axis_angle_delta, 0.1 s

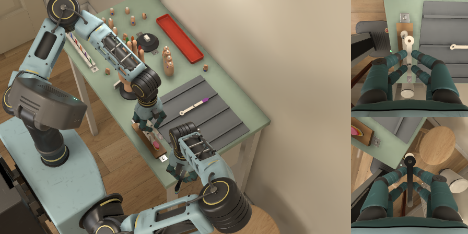R 363 -107 880, 0 0 -100, 54 -84 0, 6, tips 18 -10 131, 19 12 131, -19 12 131, -19 -11 131. L 385 106 869, 1 0 -100, 100 -3 1, 6, tips 19 11 131, 19 -12 131, -19 -12 131, -19 11 131. Base. Camera -35 -615 2227, 31 43 -85, 80 -59 -1

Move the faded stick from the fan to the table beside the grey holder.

right position: 0.1 0.0 0.0; gripper: 0.0; thumb: 0.0 0.3 -0.1; index: 0.0 -0.6 -0.2; middle: 0.0 -0.6 -0.2; ring: 0.0 0.5 -0.2
left position: 3.6 -1.5 -1.6; gripper: 0.0; thumb: 0.0 -0.3 -0.1; index: 0.0 0.5 -0.2; middle: 0.0 0.5 -0.2; ring: 0.0 -0.4 -0.1
base: 0.0 0.0 0.0
